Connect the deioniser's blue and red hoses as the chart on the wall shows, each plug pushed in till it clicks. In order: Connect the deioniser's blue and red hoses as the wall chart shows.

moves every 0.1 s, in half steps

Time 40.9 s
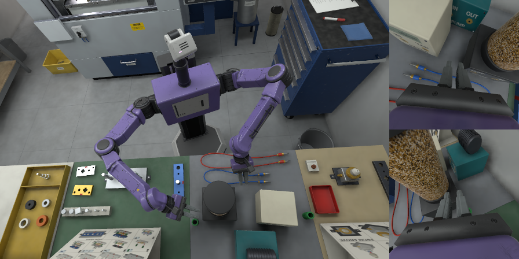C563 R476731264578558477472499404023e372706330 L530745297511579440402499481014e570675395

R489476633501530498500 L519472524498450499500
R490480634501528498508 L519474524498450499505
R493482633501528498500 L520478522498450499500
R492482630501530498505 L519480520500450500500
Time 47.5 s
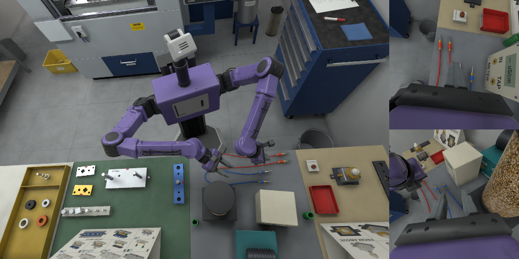C563 R514728305575556465458500409036e390688329 L563745325561579498497500400000e559665396

R442496498500504500500 L473534474500492500500
R405494494502508501500 L460550460500488500500
R386494487502508501500 L451556452501486498500
R384492486502508501500 L449554451501486498500
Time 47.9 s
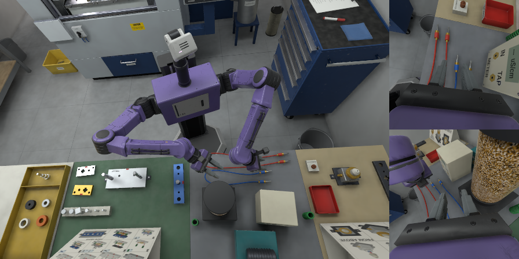C563 R499727304573557462454500411036e378689333 L556753318561579503504500400036e554669386

R402494492502508501500 L457550458501486498500
R438496496 L472534473
L486520488
hold
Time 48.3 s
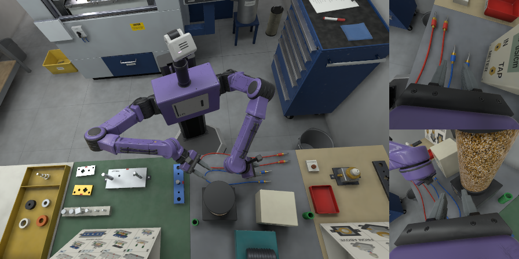C563 R489726303572557461452501412036e367692338 L552758314562579506509501400036e549675378

hold
hold
hold
hold
